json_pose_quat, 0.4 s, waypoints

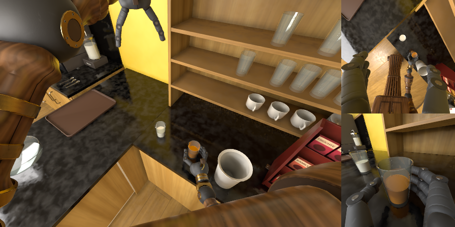R 499 -227 61, 99 -9 -10, -9 -100 0, 62, tips 0 -46 145, 23 34 147, 0 33 146, -23 33 146. L 666 -23 613, 0 0 -100, 0 -100 0, 126, tips 0 76 145, 23 -74 147, 0 -74 147, -23 -74 147. Camera 129 -16 795, 67 -14 -73, -20 -98 0
{"right": {"position": [0.499, -0.227, 0.061], "rotation": [0.031, 0.740, -0.032, 0.671], "gripper": 0.062, "thumb": [0.000, -0.046, 0.145], "index": [0.023, 0.034, 0.147], "middle": [0.000, 0.033, 0.146], "ring": [-0.023, 0.033, 0.146]}, "left": {"position": [0.666, -0.023, 0.613], "rotation": [0.000, -1.000, 0.000, 0.001], "gripper": 0.126, "thumb": [0.000, 0.076, 0.145], "index": [0.023, -0.074, 0.147], "middle": [0.000, -0.074, 0.147], "ring": [-0.023, -0.074, 0.147]}}

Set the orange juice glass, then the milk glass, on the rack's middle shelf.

{"right": {"position": [0.500, -0.227, 0.061], "rotation": [0.031, 0.741, -0.033, 0.670], "gripper": 0.041, "thumb": [0.000, -0.037, 0.145], "index": [0.023, 0.032, 0.147], "middle": [0.000, 0.030, 0.146], "ring": [-0.023, 0.030, 0.146]}}
